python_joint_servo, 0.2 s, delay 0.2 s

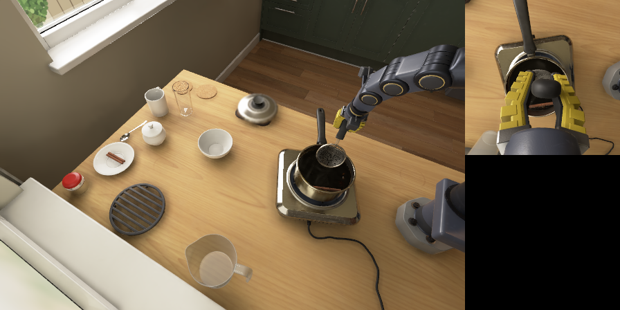R joints 2 5 -18 27 18 19 81, 355 -13 280, 5 -33 -94, -99 -12 -1, 17. Camera 406 505 760, 28 -49 -82, -87 -49 -1
arm.servo_j([0.033, 0.080, -0.310, 0.465, 0.310, 0.338, 1.418])
arm.gripper.move(0.017)

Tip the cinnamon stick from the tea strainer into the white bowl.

arm.servo_j([-0.146, 0.069, -0.401, 0.453, 0.357, 0.364, 1.458])
arm.gripper.move(0.005)
